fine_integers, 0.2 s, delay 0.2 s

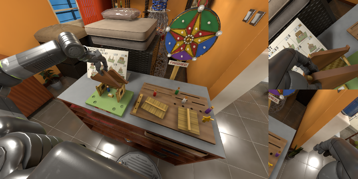R 381 -396 462, 0 0 -100, 98 -17 0, 96, tips 15 -12 123, 21 106 124, 4 106 125, -13 107 122, -28 104 102. L 432 364 277, 0 1 -100, -100 3 0, 11, tips 15 -33 125, 25 -58 126, 6 -59 125, -10 -43 56, -22 -42 51. Base. Head 20 46. Camera 72 28 607, 64 24 -73, 34 -94 0
38052,-39591,46188,24046,20178,35,9600,1495,-1202,12307,2111,10565,12424,395,10633,12532,-1255,10668,12163,-2815,10436,10223,43177,36398,27744,-21904,22468,86,1074,1531,-3287,12458,2455,-5800,12619,614,-5922,12529,-971,-4271,5587,-2192,-4173,5069,0,0,0,3494,8042

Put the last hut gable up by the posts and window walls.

38042,-39612,46185,24049,20177,13,9600,1492,-1200,12307,2113,10562,12425,393,10631,12533,-1256,10666,12164,-2816,10434,10224,41506,37129,24189,-21836,22326,-287,0,1875,-5293,11754,2201,-4660,12201,598,-5148,12122,-981,-4292,5583,-2159,-4175,5060,-1,6,1,3478,8031
